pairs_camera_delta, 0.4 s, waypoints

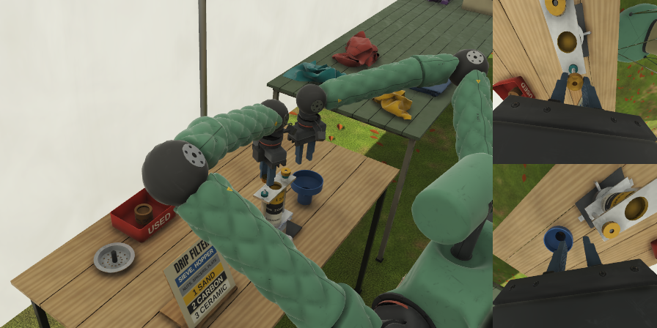R 181 -19 1582, -3 81 59, -85 28 -44, 31. L 60 40 1456, -4 81 58, 47 53 -70, 27. Base. Camera 1169, 4 -81 -59

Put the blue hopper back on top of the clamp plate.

R: position x=+18 y=+9 z=+25 rotation rx=+0.7 ry=-14.1 rz=-10.2 | L: position x=-1 y=+0 z=+0 rotation rx=+0.0 ry=+0.3 rz=+0.1 grip=-27
